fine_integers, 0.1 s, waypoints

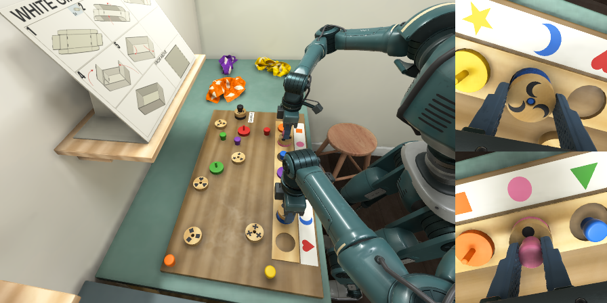R 397 -160 72, 2 1 -100, 0 100 1, 23. L 399 158 62, 0 -1 -100, -6 100 -1, 50. Base. Camera 482 496 658, 15 -67 -73, -99 -16 -6
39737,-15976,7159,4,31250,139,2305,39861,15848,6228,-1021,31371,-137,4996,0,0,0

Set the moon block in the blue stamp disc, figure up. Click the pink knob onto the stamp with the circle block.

39658,-16006,6037,-5,31247,143,102,39862,15814,5553,-822,31361,-133,4001,-55,8,3
